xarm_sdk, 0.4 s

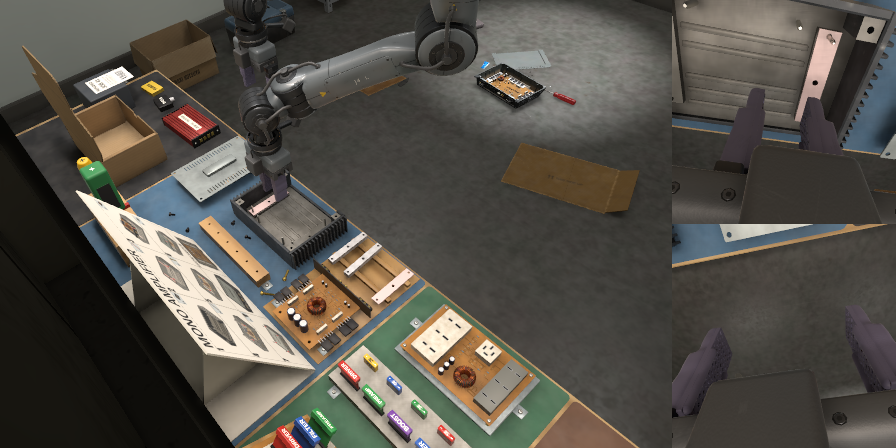R 110 -221 172, 0 0 -100, 0 -100 0, 94. L 243 -21 76, 0 -2 -100, 0 -100 2, 31. Base. Camera 645 706 868, -40 -53 -75, -74 66 -7
right.set_servo_cartesian([109.9, -220.7, 172.4, 179.8, -0.2, 0.0])
right.set_gripper_position(850)
left.set_servo_cartesian([243.5, -21.1, 75.9, 179.0, 0.1, 0.0])
left.set_gripper_position(283)
base.move(0.0, 0.0, 0.0)

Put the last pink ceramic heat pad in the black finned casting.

right.set_servo_cartesian([109.5, -220.2, 172.2, 179.8, -0.2, 0.0])
left.set_servo_cartesian([225.4, 86.9, 79.5, 179.5, 0.0, 0.5])
